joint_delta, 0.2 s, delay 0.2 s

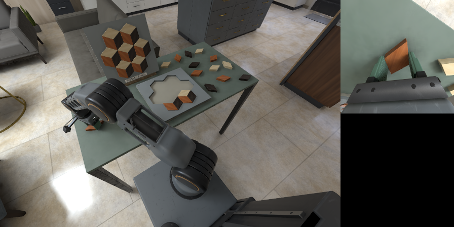R joints -28 55 73 0 52 84, 559 270 866, 0 1 -100, 82 57 1, 51. Torso joints 513. Base. Camera 1 128 1530, 48 -31 -82, -54 -84 0

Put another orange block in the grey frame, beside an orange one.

R523433545502523519496
